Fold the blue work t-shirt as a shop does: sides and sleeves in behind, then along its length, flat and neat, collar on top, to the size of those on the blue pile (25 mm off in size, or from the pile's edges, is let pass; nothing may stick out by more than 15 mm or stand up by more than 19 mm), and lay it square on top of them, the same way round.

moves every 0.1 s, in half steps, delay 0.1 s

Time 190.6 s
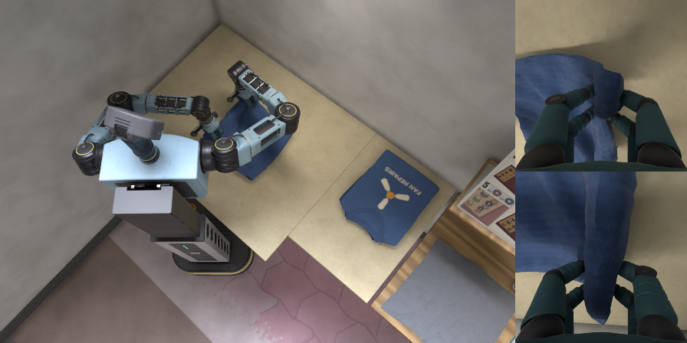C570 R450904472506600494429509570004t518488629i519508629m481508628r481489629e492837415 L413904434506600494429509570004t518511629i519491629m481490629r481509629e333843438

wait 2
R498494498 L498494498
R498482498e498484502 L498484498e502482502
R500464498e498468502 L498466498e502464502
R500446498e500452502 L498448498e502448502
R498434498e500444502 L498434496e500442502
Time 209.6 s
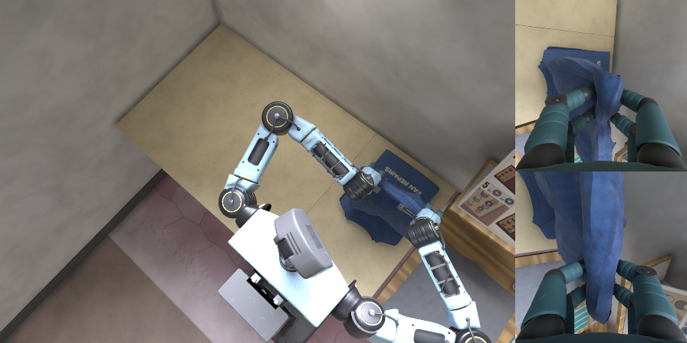C570 R604835323534585540556447564003t518489628i519508629m481508629r481491629e608803230 L564835358535585540555447564003t519511629i519492628m481492629r481509629e487775385

R516500542 L518500542502500500500
R522500550502502498500 L523500552502502498500
R529500558 L529500560504502498500
R531500564504502498500 L531500568
R535500570 L535500572
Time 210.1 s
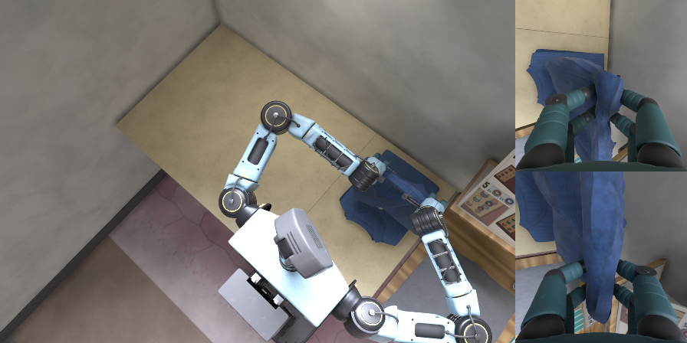C570 R608836333535584540555446564003t518489628i519508629m481508629r481491629e609805237 L568836367535584541555446564003t519511629i519492628m481492629r481509629e486777386

R537498572504502498500 L537500574502500498500
R537498572 L539500572504502496500
R539500570504502496500 L539500570
R539500568 L541500570504502496500e508508498
R541500568 L541500570
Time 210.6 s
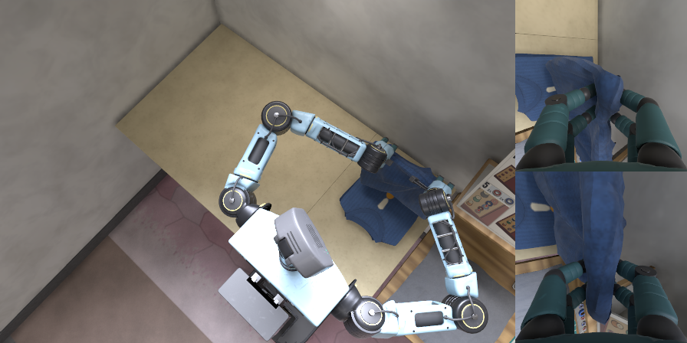C570 R616836347536584541555445563003t518489628i519508629m481508629r481491629e609807249 L576836381536583542555445563003t519511629i519492628m481492629r481509629e486780387

R543500568504500498500 L543502570
R545502570504500496500e491494562 L545502570504502496500
R547502570 L547502570
R545502566504502496500 L545502566
R541502558 L541502560
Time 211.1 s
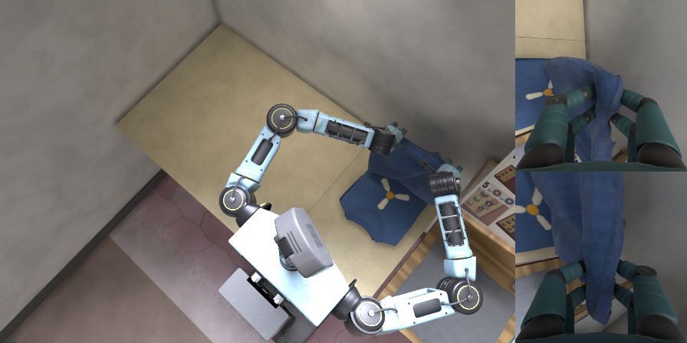C570 R625837361538583542554444562003t518489628i519508629m481508629r481491629e607806261 L586837395537582542555443562003t519511629i519492628m481492629r481509629e489782386

R535502552504502498500 L537502552504500496500
R528502542 L528504542
R522502534 L522504534
R518502524 L516504526
R512504518504502498500 L512504518502502498500
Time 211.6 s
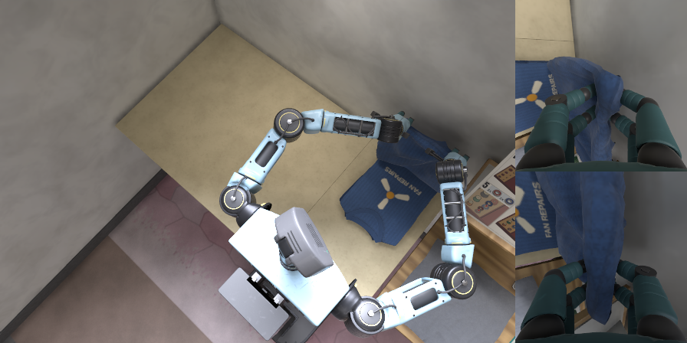C570 R632838370538582543554443561003t518489628i519508629m481508629r481491629e605806270 L592838405538581544554442561003t519511629i519492628m481492629r481509629e494785383

R506502510
L502500504
hold
R498498498
hold
R498498498500500500500
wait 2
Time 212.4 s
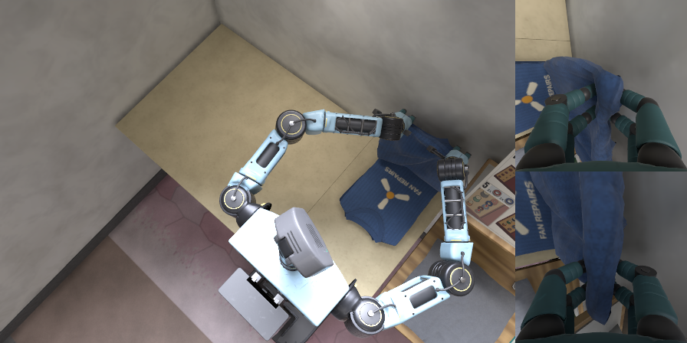C570 R633839372539581544554441560003t518489628i519508629m481509629r481491629e604806272 L594839407539581544554441560003t519511629i519492628m481492629r481509629e496787382

hold
hold
hold
R496496496
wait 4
R498498500 L498498498
R504500506 L502498504
R508500512 L508500510
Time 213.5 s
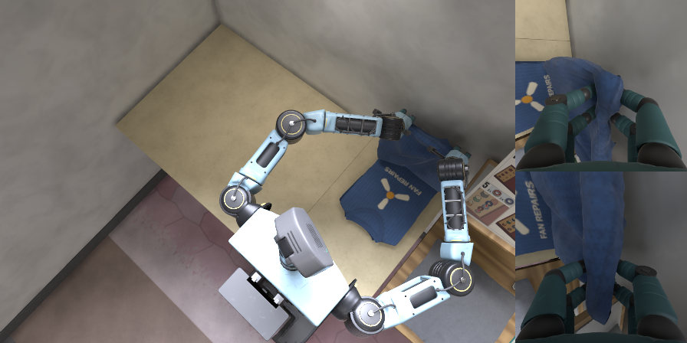C570 R633838372539581544554441560003t518489628i519508629m481509629r481491629e604806272 L594839407539581544554441560003t519511629i519492628m481492629r481509629e496787382

R512502516 L512502516
R512504516 L512504516
R512506512 L510506514
R508506510 L508508510502500500500
R504508508 L504510508
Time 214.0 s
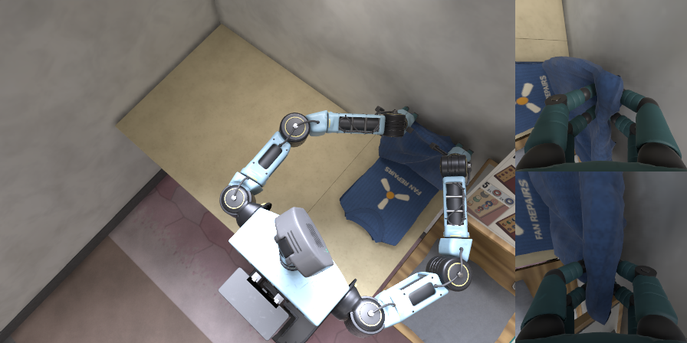C570 R636840375539581544554442560003t518489628i519508629m481509629r481491629e603806275 L597840410539581544554442561003t519511629i519492628m481492629r481509629e498788380

R502512504 L502514506
R500518504 L500518502
R500520502 L500520502
R500520500 L498520500
R498518498 L496518498
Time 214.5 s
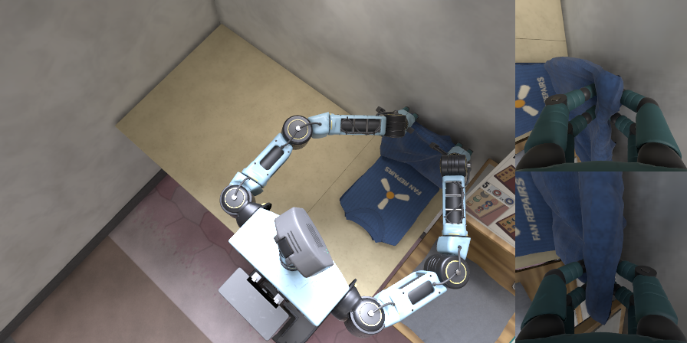C570 R637843376539581544554441560003t518490628i519508629m481509629r481491629e602807277 L598843411539581544554441560003t519511629i519492628m481492629r481509629e500790379

R494516494 L492514494
R488512488 L488512490
R484510484 L482510484e494494506
R480508478500500500500e508504482 L478510480
R478508474e510502478 L476508476
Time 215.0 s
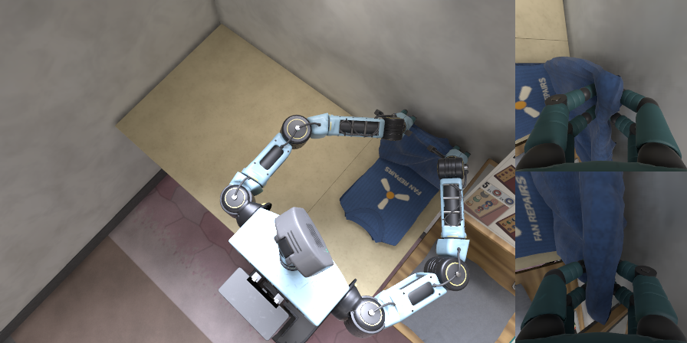C570 R636846375539581544554441560003t518490628i519508629m481509629r481491629e602809275 L597846410539581544554441560003t519511629i519492628m481492629r481509629e499791380

R474506470 L474506472
R472506468 L470506468
R468504466502500498500 L468504466
R468504464 L466504464502500498500
R466504462 L466504462
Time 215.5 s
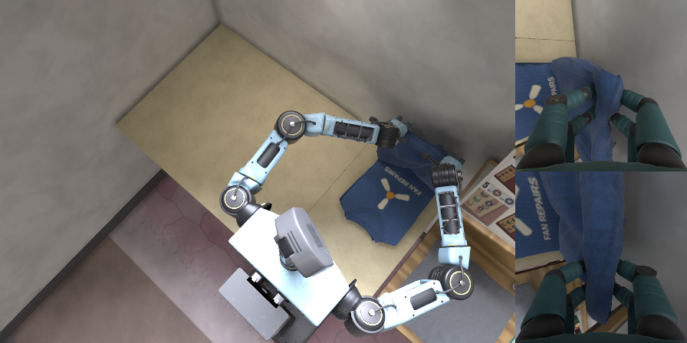C570 R631847370540580544553440560003t518490628i519508629m481509629r481491629e604810269 L592848404539581544554441560003t519511629i519492628m481492629r481509629e495789383

R466506462502500500500 L466506462502500498500
R468508464502500498500 L466508464502500498500
R468510464 L466510464
R468512464504500498500 L466512466504500498500
R468512464504500498500 L468512464504502498500
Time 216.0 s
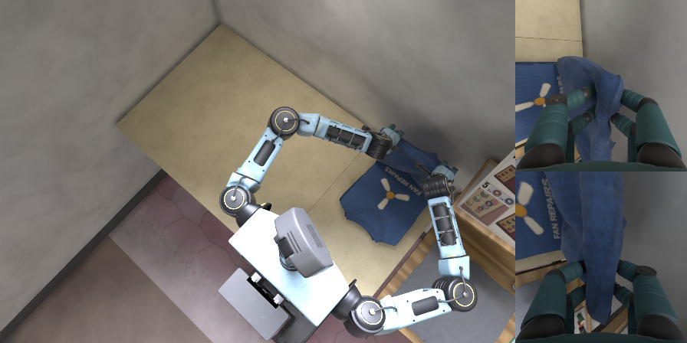C570 R625849363541579546552439559003t518490628i519508629m481509629r481491629e606812262 L586849397541579546552439559003t519511629i519492628m481492629r481509629e490788386

R468514464504502498500 L468514466504500498500
R468516464504502496500 L468516464504500496500
R468516466504500496500 L468516464504500496500
R468518464504500496500 L466518466506500496500
R466518466506500496500m500462469 L466520466506500496500
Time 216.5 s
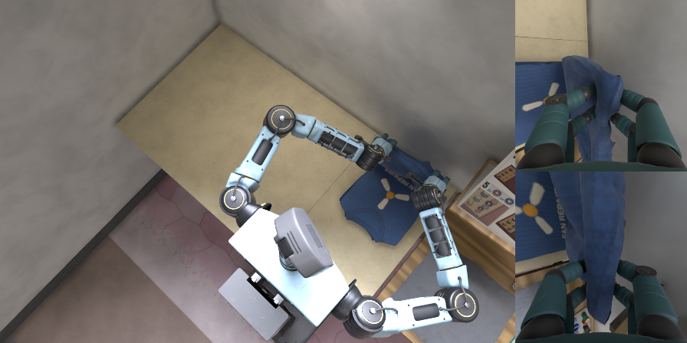C570 R619852356543577548551436557003t518490628i519509629m481509629r481491629e607814255 L580852391542577548551436558003t519511629i519492628m481492629r481509629e487788388

R466522464506500496500 L466522464506502496500
R466524464506500494500e500506468 L466526462506500496500
R466528462506500494500 L466528462506500494500
R466532462508502494500 L464532462508500494500
R464534462508502494500 L464534462508500494500
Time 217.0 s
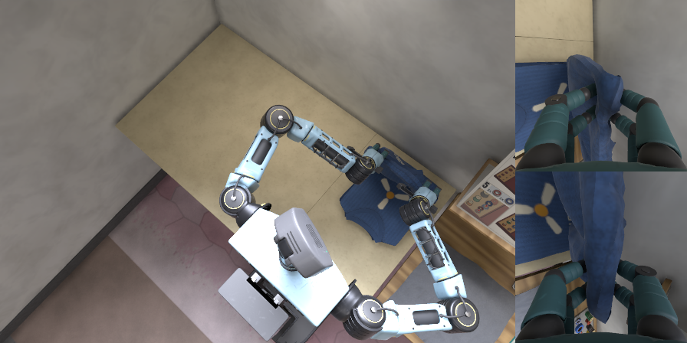C570 R613857349545573551548432555003t518490628i519509629m481509629r481491629e607816248 L574857384545573551549432555003t519511629i519492628m481492629r481509629e485790389

R466536462508500494500 L466536462508500494500
R466534464508500494500i500462469 L468536464508500494500
R470534466508500494500 L470534468508500494500
R474530470506500494500 L474530472508502494500e508518498
R478528474506500496500 L476528476506500494500e510512496
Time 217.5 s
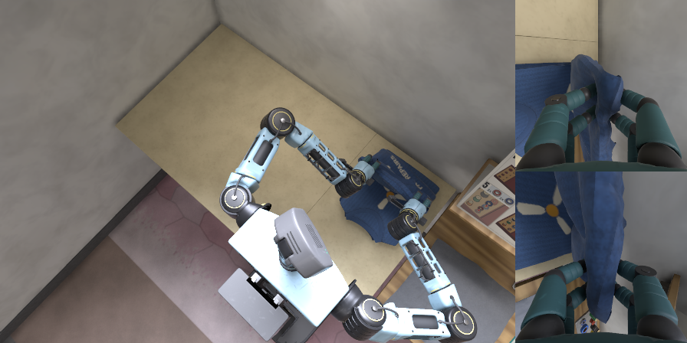C570 R607864342548568555545427551003t518490628i519509629m481509629r481491629e606819241 L568864377548569555546427551003t519511629i519492628m481492629r481509629e486794389

R480524480504500496500e496510484 L480524478e508512496
R482520482 L482520482504500496500
R486512488502500498500
L492508492
hold
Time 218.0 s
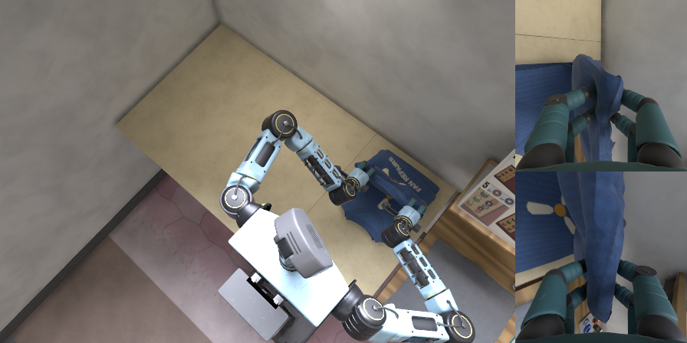C570 R604868339550566556544425550003t518490628i519509629m481509629r481491629e604821238 L565868374550566556543425549003t519511629i519492628m481492629r481509629e487796388

hold
L498498500
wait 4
L498500502
hold
hold
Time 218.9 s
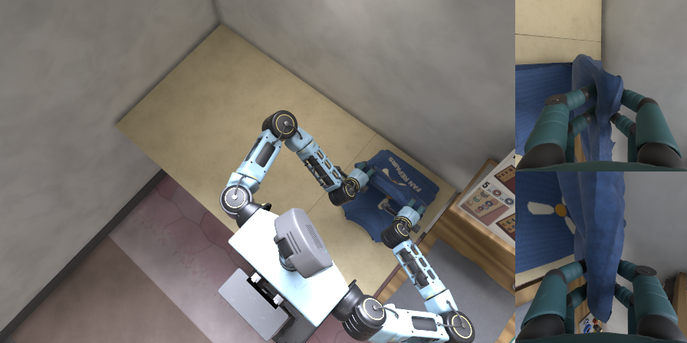C570 R604868339550566556544425550003t518490628i519509629m481509629r481491629e604821238 L565869374550566557543424549003t519511629i519492628m481492629r481509629e487797388

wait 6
R496504496502500498500 L494504494
R492510492 L492510490
R490518486 L488516486
R486522482502502498500 L486522482502500498500
R484530478 L484528480504500498500
